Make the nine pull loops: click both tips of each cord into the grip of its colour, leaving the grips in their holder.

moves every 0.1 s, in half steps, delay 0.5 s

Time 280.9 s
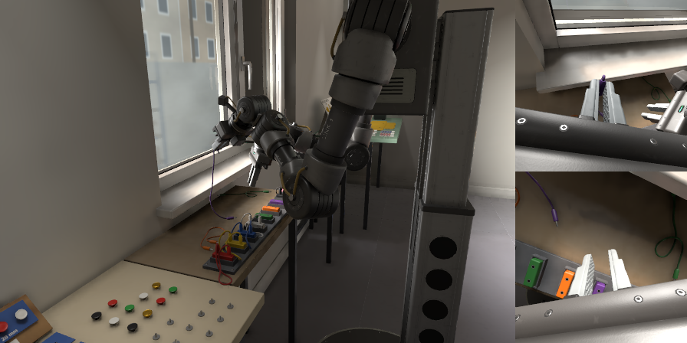C515 R487601553469595502473489596022e578573552 L463561521443562554570502571008e525570435

R498500496 L492522493496498495500
hold
hold
hold
hold
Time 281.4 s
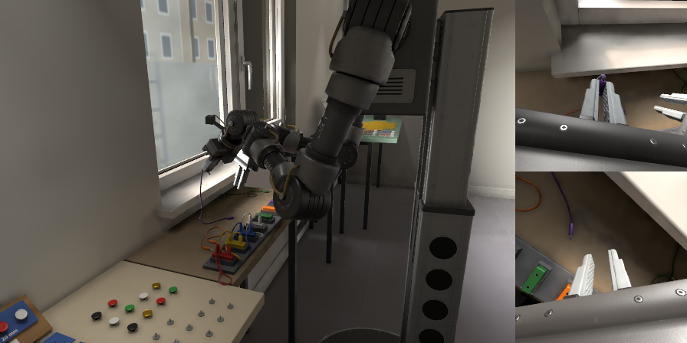C515 R478600548470595500453484587022e569571549 L456576514444572541564505577008e523569433

hold
hold
hold
B496500509
B489500525
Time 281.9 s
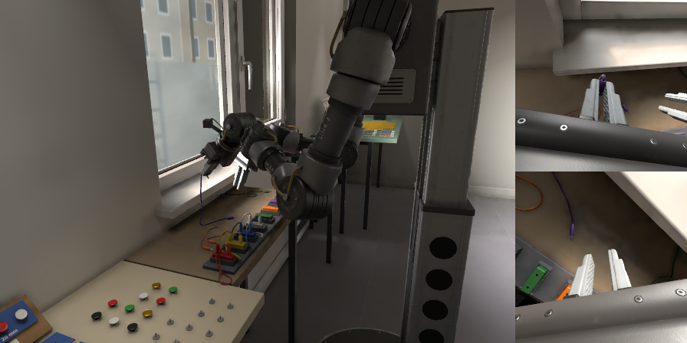C515 R478601547469595500452484587022e569571549 L455577514445573540563505577008e523569433

R501498497 L503498496 B484499540
B482499545
B485499535
B493500516
R497502508 L496502506
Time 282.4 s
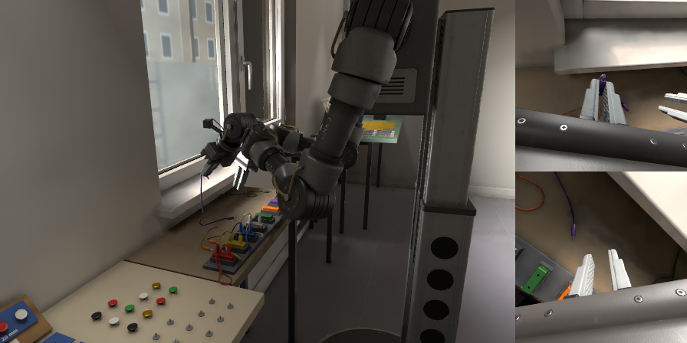C515 R478601544470595499450485585022e569571547 L456577510444573538561505579008e526569431

hold
hold
hold
hold
hold
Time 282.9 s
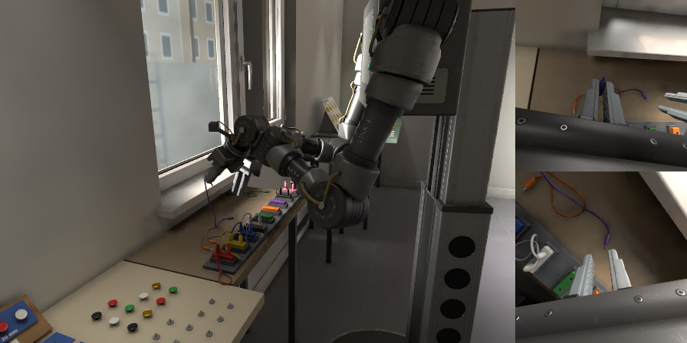C515 R478600530469595497442484580022e568571543 L460576494440573533553505585008e538569423

hold
hold
hold
hold
hold
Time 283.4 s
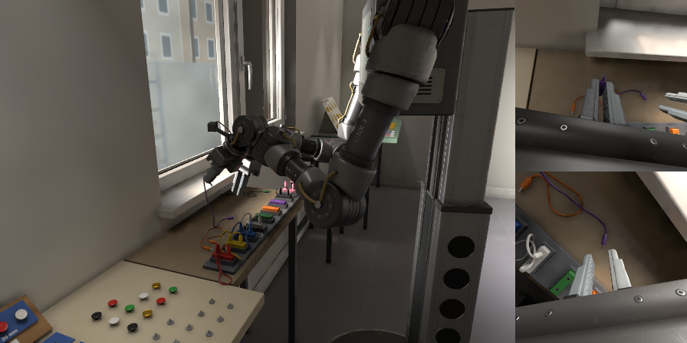C515 R478600530469595497442484580022e568571543 L460576494440573533553505585008e537569423

hold
hold
hold
hold
R498506501500506496500
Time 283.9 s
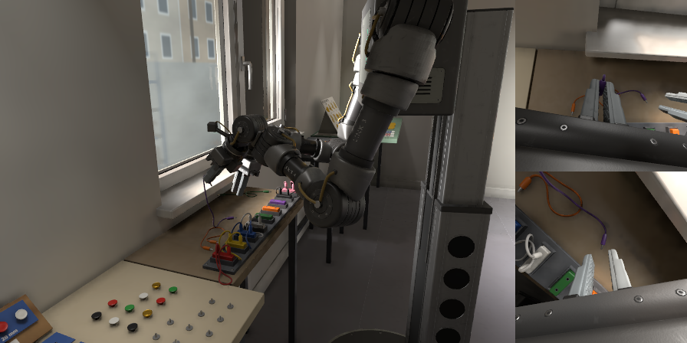C515 R478600530469595496442484580022e568571543 L460577494440573533553505585008e537569423

R495516503500512491500
R488526503500520485500
R486534502500528480500
R484536503498532477500
R486538502498532477500
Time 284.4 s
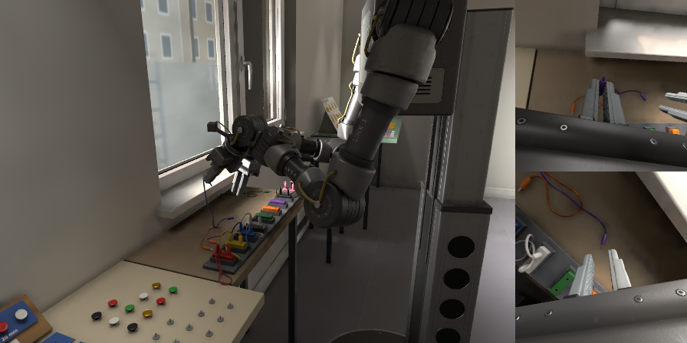C515 R478601531471596497443485581022e568571544 L460577494440573533553505585008e537569423

R485538500498532477500
R486538502500530476500
R486536502501528478500
R489534501500526480500
R494534501499518483500
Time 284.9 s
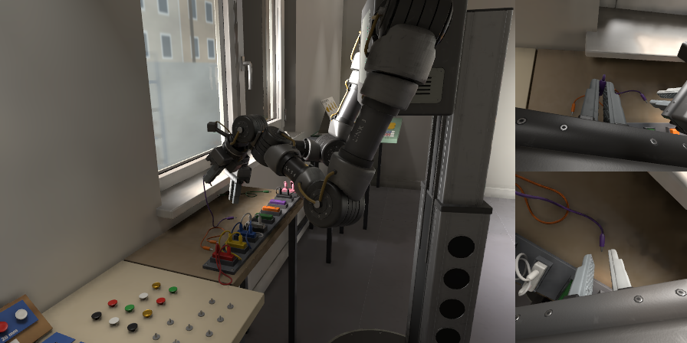C515 R474610531488599501463495593022e557567543 L460577494440573533553505585008e537569423

R497530499500508487500
R500524500502502490500
R500518500502500495500
hold
R500502500
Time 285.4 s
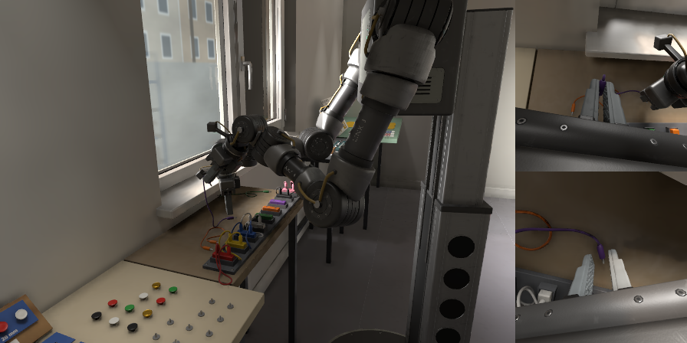C515 R471620532508600501486500599022e543559539 L460577494440573533553505585008e537569423

hold
R500500500500500500478
hold
hold
hold
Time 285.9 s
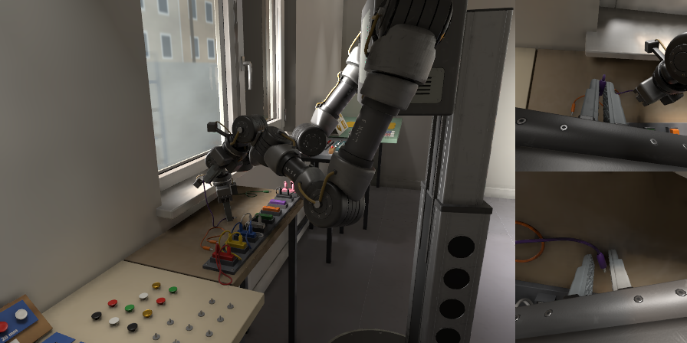C515 R471624532513599502487500599022e540557538 L460577494440573533553505585008e537569423

R500498500
R500486500500500504500
R500472500499500512500
R503454501497500521500
R506436499496500529500
R511428499496500533500
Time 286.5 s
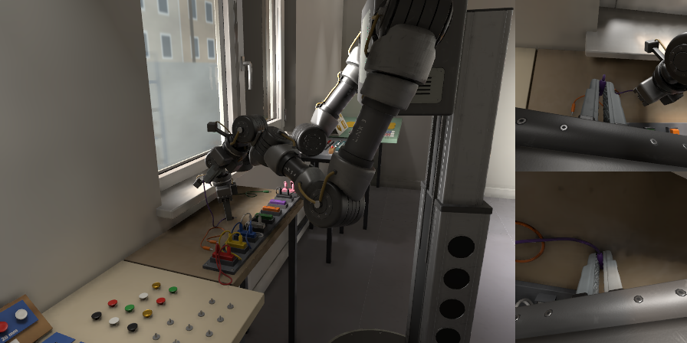C515 R471624532514599502487500599008e540556538 L460577494440573533553505585008e537569423

R510428498496500535500
R512428497495500537500
R515428495495498537500 L502500499
R528442494495498537500 L516504492501500502500
R542456487495498537500 L535510481504502503500
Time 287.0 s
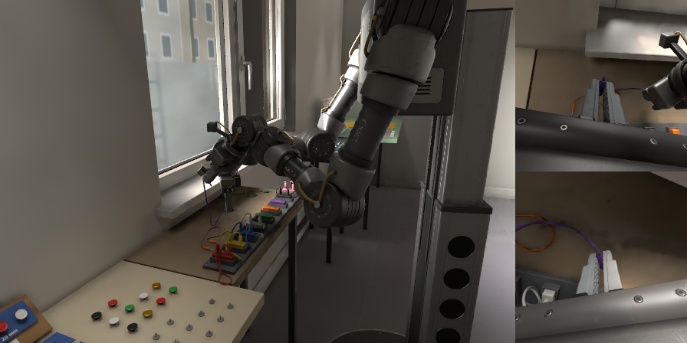C515 R472612532496600500487500599008e552564542 L460577494440573533553505585008e537569423

R560470481496496539500 L560520468506504504500
R571478478496494539500 L581526460509506505500
R574484479494492538500 L590528456509508505500e599516429
R573486477494492538500 L591528453509508505500e608508428
R569486477494492534500e602492563 L587528455509508505500
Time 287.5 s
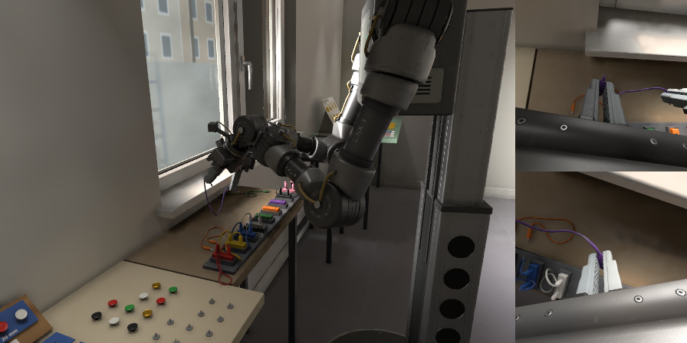C515 R477595530463593495486499599008e571572547 L462577493440573533553505584008e539570419

R560488483494492529500e595488537 L579526461507508506500
R541490483494494520500e571490511 L555518472
R524496491499496512500e540492510 L532510483503502501500
Re515496504 L511506495
R500502500
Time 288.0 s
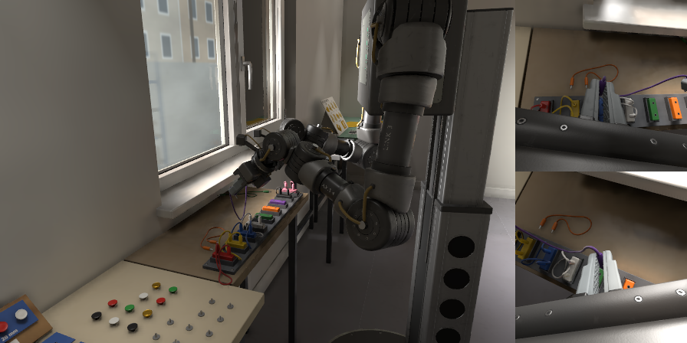C515 R495589525434574489480497598008e601574561 L484584482439567543558501581008e564573399

R498500501500500500500
hold
hold
hold
hold
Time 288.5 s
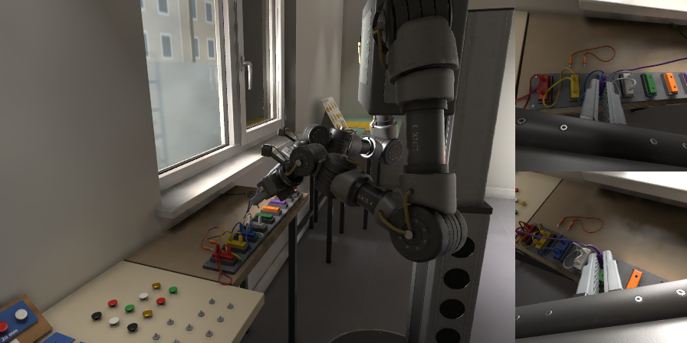C515 R503587522425564484477498597008e611572563 L494588477439564547561500579008e572571391

hold
hold
B500500494
B500500483
B500500469
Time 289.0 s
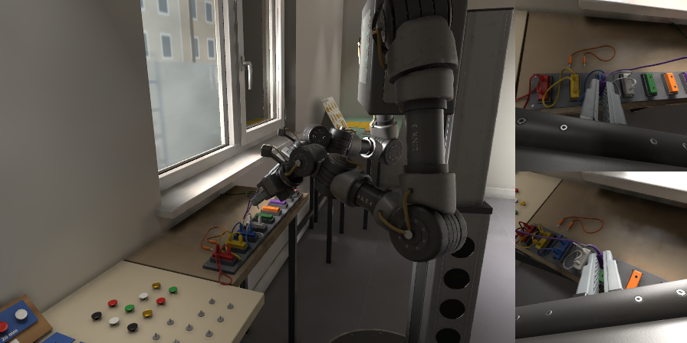C515 R503587522425564484477498597008e611572563 L494588477439565546561500579008e572571391

R501500502 L499500503 B500500456
B500500446
R501500502 L501498502500502500500 B500500437
R501500502 B500500431
R501500502500502500500 L501500502 B500500427
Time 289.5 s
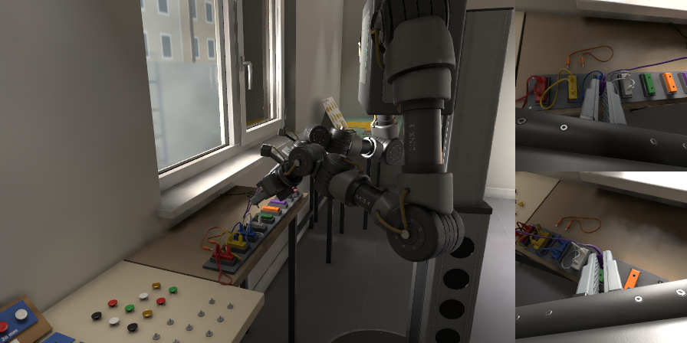C515 R505587525425564486480498598008e615572562 L494588480441565549564500577008e568571393

B500500427
B500500429
B500500435
B500500441
R499500498 L499500498 B500500450
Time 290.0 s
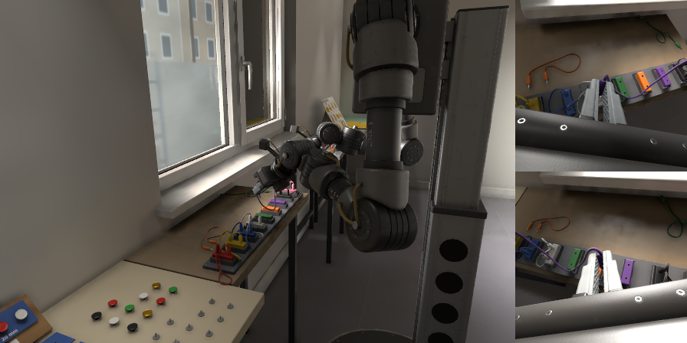C515 R518588546424564504503498600008e635572556 L497588505454565561580500560008e547570402

B501500462
B501500474
L499500498 B500500489
R497500499500498500500
hold
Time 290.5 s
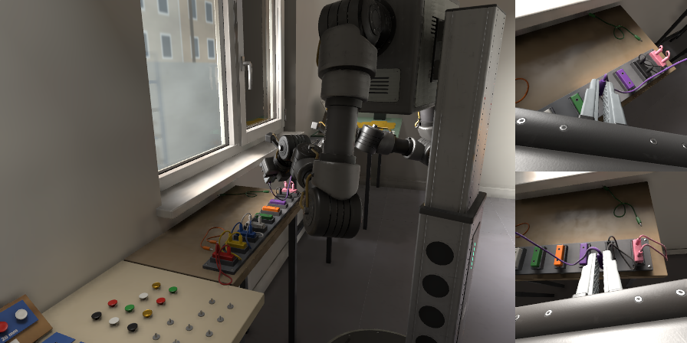C515 R537588564427564523529498596008e652572544 L507588530471565571592500538008e531571417

hold
hold
hold
hold
hold
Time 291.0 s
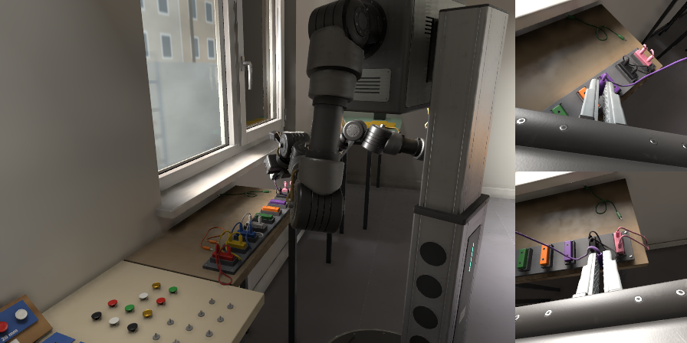C515 R543588568429564527534498594008e655572543 L510588535475565572595500532008e527570420

hold
hold
hold
hold
hold
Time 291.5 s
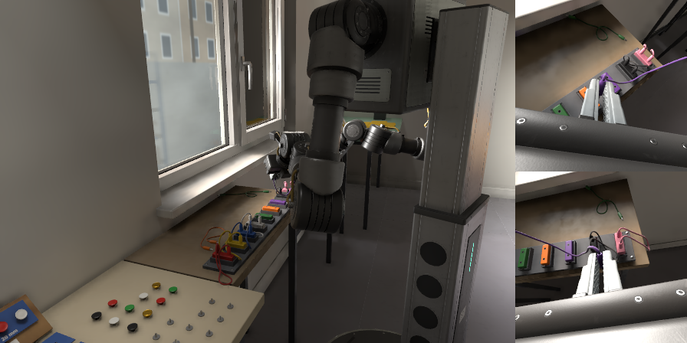C515 R542588568428564527534498594008e655572543 L510588535475565572595500532008e527570420

hold
hold
hold
hold
hold
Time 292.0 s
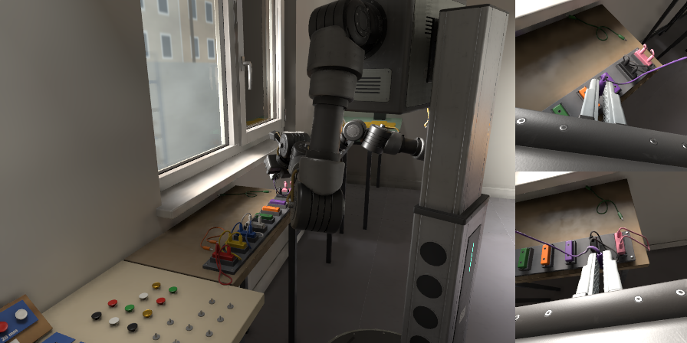C515 R542588568428564527534498594008e655572543 L510588535475565572595500532008e527570420

hold
hold
hold
L501500502
R497504508501498506500 L502506508504498503500
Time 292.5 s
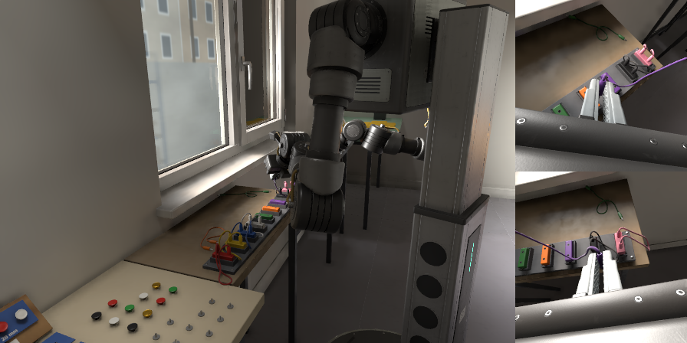C515 R543588568428564527534498594008e655572543 L510588535475565572595500532008e527570420

R496510515501494513500 L500514515511494508500
R495518522501488522500 L498524525518488514500
R493524528502482528500 L498530534522482518500
R492526530504478531500 L497534537525478519500
R492524530505478531500 L497534537524478518500
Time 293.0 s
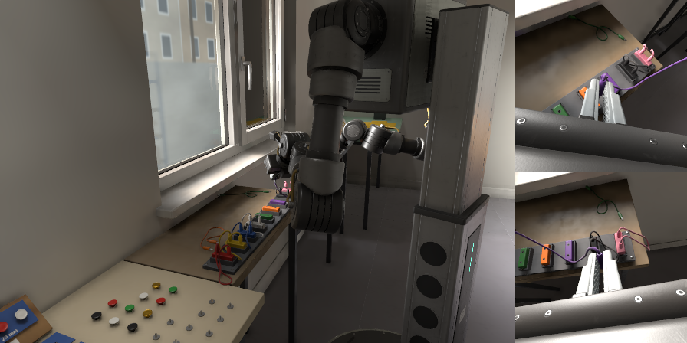C515 R542588568428564527534498594008e656571545 L510588535475564572595500532008e529571421

R494520525506480526500 L497534537525478517500
R496516520505486520500 L499534536527478516500
R499510512503492512500 L501534535528478513500
L500532533527480511500
L499530527524482509500
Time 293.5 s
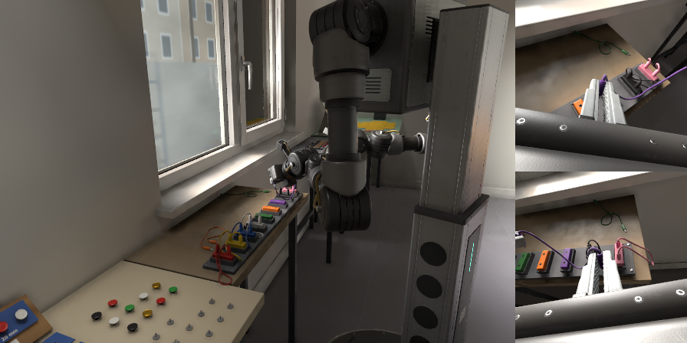C515 R540593575413546518521501598008e666564565 L510595543457546578589506546008e547573427

L500528520519486507500
L501524511511492504500
L500520504
L500518500
L500516500
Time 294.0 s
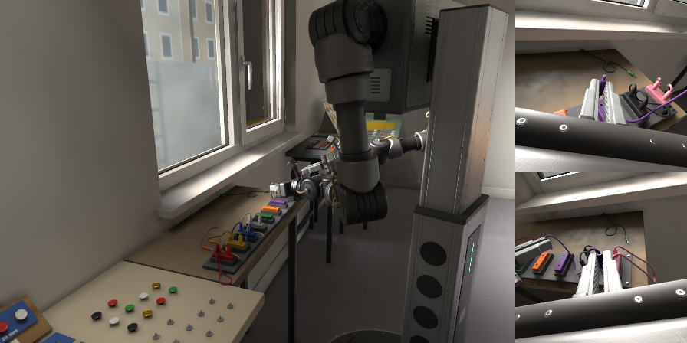C515 R540596578407534511512500599008e667562569 L510604553438520576578503563008e558573442

L500512500
L500510500
L500506500499500498500
hold
hold
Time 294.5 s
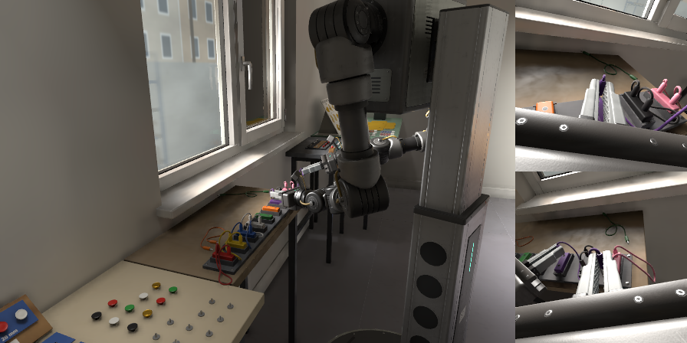C515 R540596578407534511512500599008e667563569 L510610555434514573574500567008e559573447

hold
L500512500
L499520498
L499524498
L499530498
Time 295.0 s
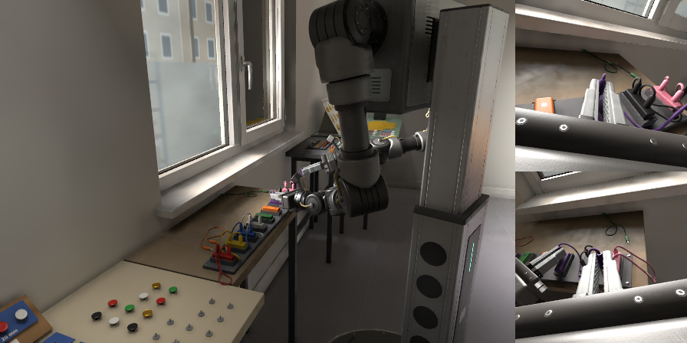C515 R540596578407534511512500599008e667563569 L510611555434513573574500567008e559573448

L500530500
hold
hold
L498512501
L498504501493500494514
hold
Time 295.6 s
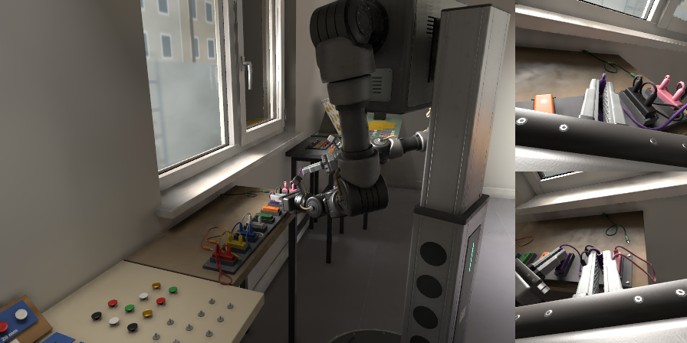C515 R540596578407534511512500599008e667562569 L510613555433511574574500567008e559573450

L500502500
hold
L501500497
L507498490
R499500498 L514490482497500499500
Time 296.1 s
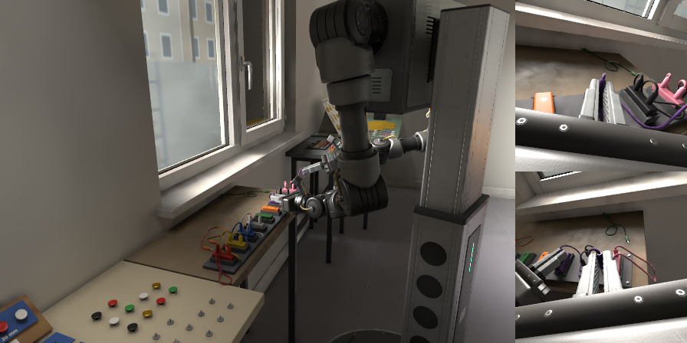C515 R540596578407534511512500599008e667563569 L510613555433513573574500567009e560573449

R489504485501500502500 L518468481492500493500
R478508466501500506500 L514446482484502485500
R463514444502500510500 L501444488478504482500
R450520426504500514500 L489452494473506480500
R444524418503500516500 L478472499469512481500
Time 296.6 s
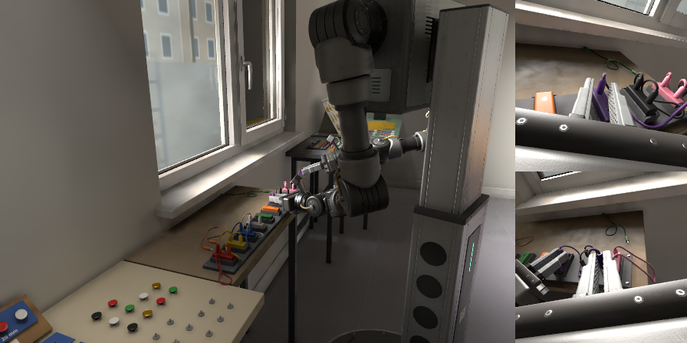C515 R540596578407534511512500599008e667563569 L511613554433515573574500567022e561573446

R440526420500500518500 L470492501469516481500
R439528431499500516500 L466502498471518480500e442510509
R442530447501500513500 L465504496472516478500
R461528468502500508500 L468504497472516478500
R482524489 L468504497473514475500
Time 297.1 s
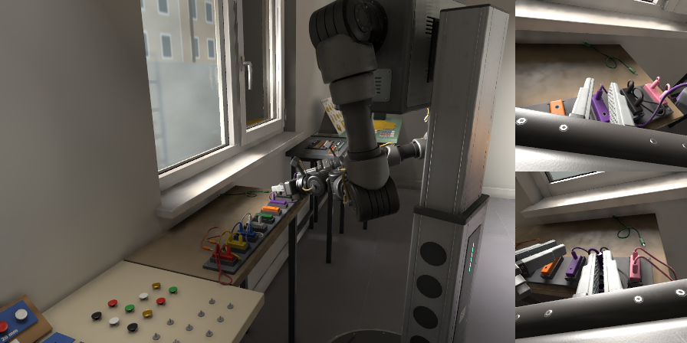C515 R531599565404526511512499599008e658570555 L512601550440537571576501564022e561573440

R495520498 L468502497473510475500
R500518500 L467500496472508478500
R502516499 L464500493469504481500
R500512500 L463500491468498484500
R500508500500500500500 L478500495480498490500
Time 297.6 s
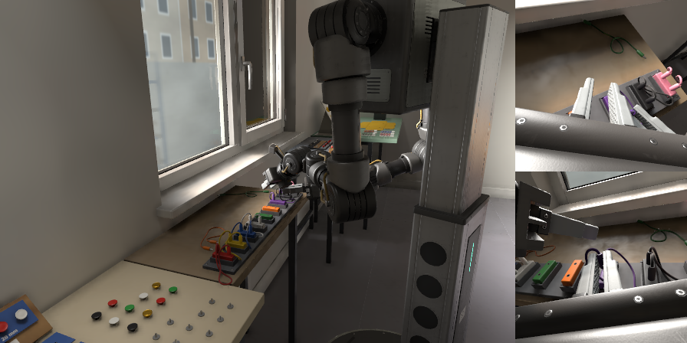C515 R517607551402514512512500599008e644574544 L503601550460565565586501551022e546575443

L492502497
hold
R500504500
R500506500
R500512500
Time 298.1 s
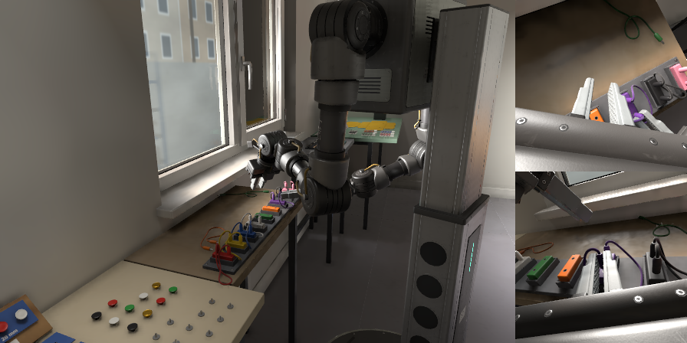C515 R517610551402514512512500599008e643574544 L493600548476585546587499549022e535574455

R500520500
R500526500
R500530500
R500524500
hold
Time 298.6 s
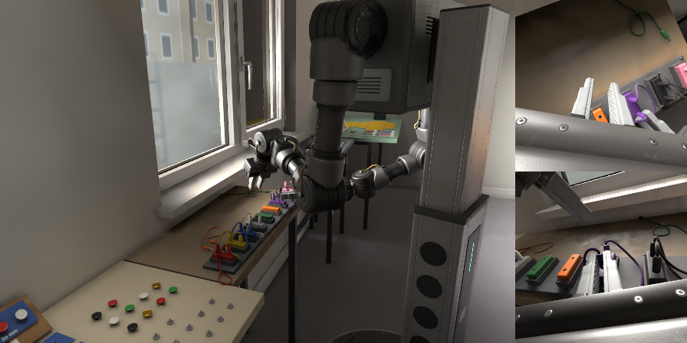C515 R517611551402513512512500599008e643574544 L493601548477586545588498548022e536574455

hold
R500514500
R500504500498500492514
R500502500
hold
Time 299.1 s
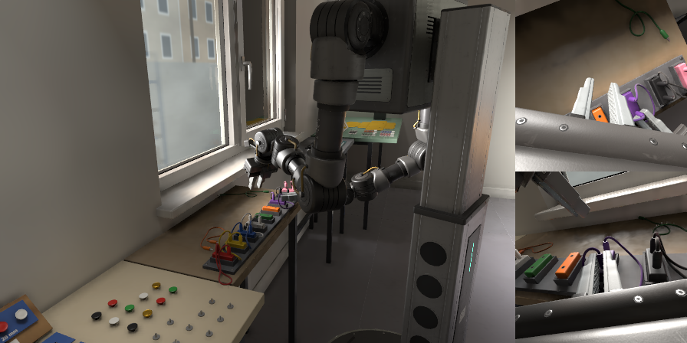C515 R517612551401510512512500599008e641574543 L494601548476586545588499548022e536574455

hold
hold
hold
R503500501 L498500501
R511496499 L493500499494498496500
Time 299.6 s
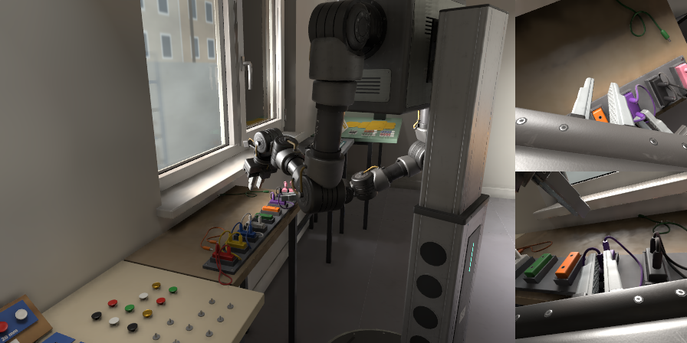C515 R517612551402513512512500599022e642574543 L493601548477586545587498548022e536574455

R521490497498500496500 L486500498486498493500
R525470497499500487500 L474498497480498490500
R522448501499500478500e541492516 L469498495474498486500
R513444514500504471500e525494519 L476498496479498488500
R503452530500506467500 L487498495488498493500
R495472546502510466500 L494500496
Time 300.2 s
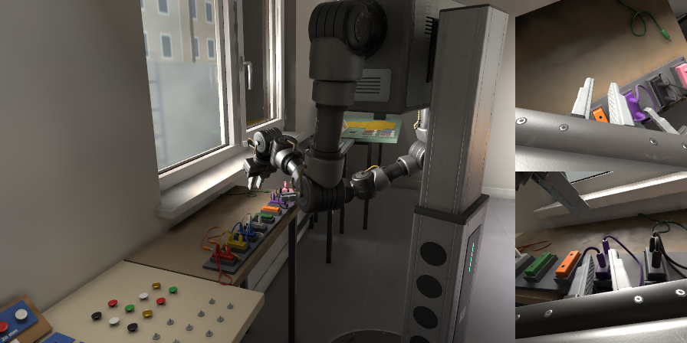C515 R519612551402514512512500599022e645574543 L492601548478588542587498549022e533574458

R493492561504514465500
R493502570505516464500 L500500500
R493504570505514463500
R494504571502514462500
R494502571502512462500
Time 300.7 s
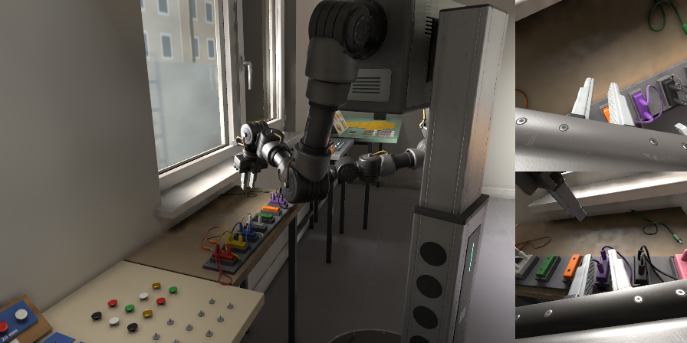C515 R522600555408537515515498599022e649573548 L487600547485595527586499551022e527571466

R495502571500510462500
R495502569498510463500
R495502569497508461500
R495502571497508461500
R496500568496506462500
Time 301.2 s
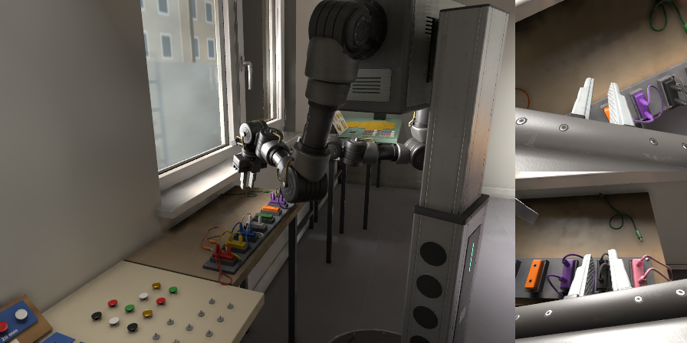C515 R520600573428564527525487596022e635573553 L486600547485595527586499551022e527571466

R497500563492504464500
R497498554492504468500
R497498541495504476500
R498498525499502487500
hold
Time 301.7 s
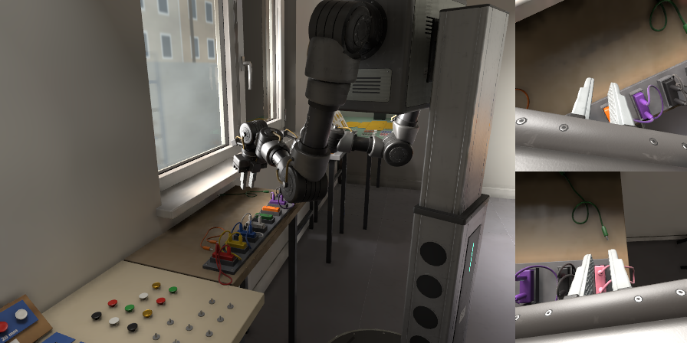C515 R519601592456585531526480594022e615570561 L486600547485595527586499551022e526571466

hold
R501498497500500500500
hold
hold
B500500501
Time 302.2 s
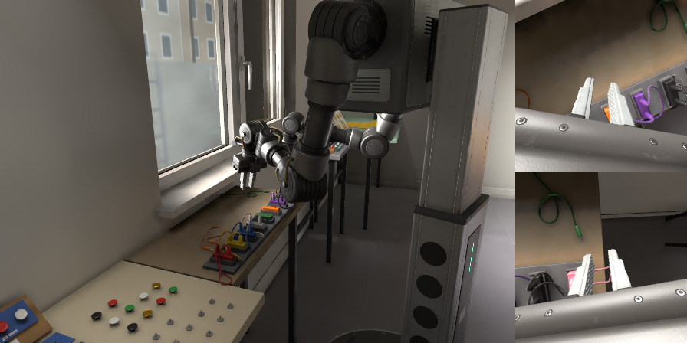C515 R518601603476593527525479595022e604566565 L486600547485595527586499551022e527571466

R500500500 B500500510
B500500523
R497500499 B500500530
R496500497 B500500523
R500500500
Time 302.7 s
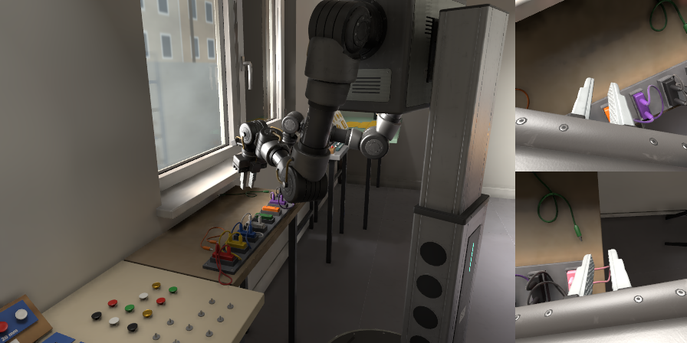C515 R518600603476593527524479595022e604566565 L486600547485595527586499551022e527571466

R504500503
hold
hold
hold
hold
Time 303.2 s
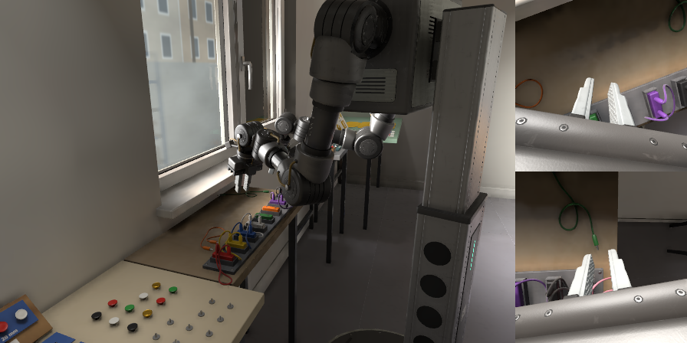C515 R509600596474593525517479596022e597566565 L481600538484595526582499557022e528571460

hold
hold
R497510504496500495500
R493524503490500489500
R487538506484500479500
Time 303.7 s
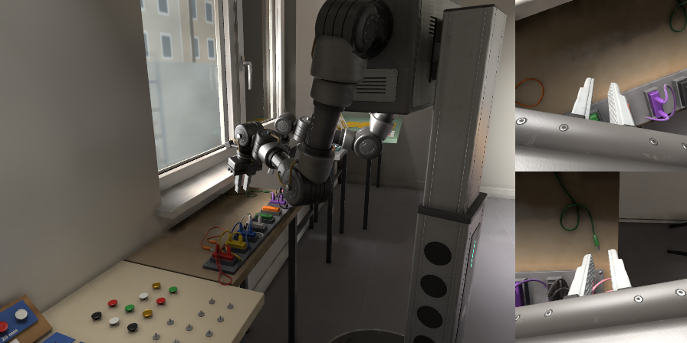C515 R509601597474593525518479596022e597566565 L482600538483595526582499557022e528571461

R482550508478498473500
R480556509477498469500
R482556508477500469500
R486550507481500474500
R491544504485500478500
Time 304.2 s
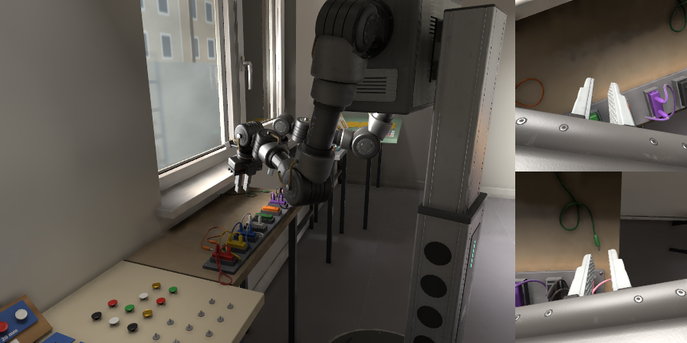C515 R509604597479596521517483597022e591564563 L482600539483595526582499557022e528571461

R498538501492500482500
R500530500497500488500
R503520501499500494500
R503510501
R502504499499500498500
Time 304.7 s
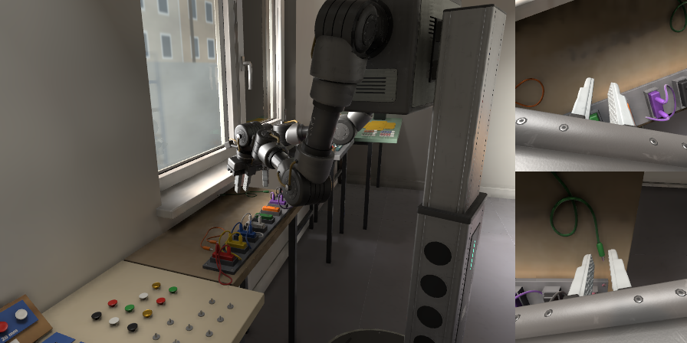C515 R504618600505600501513498599022e569548568 L482600539483595526582499557022e528571461

hold
hold
hold
hold
R502502499500500500478
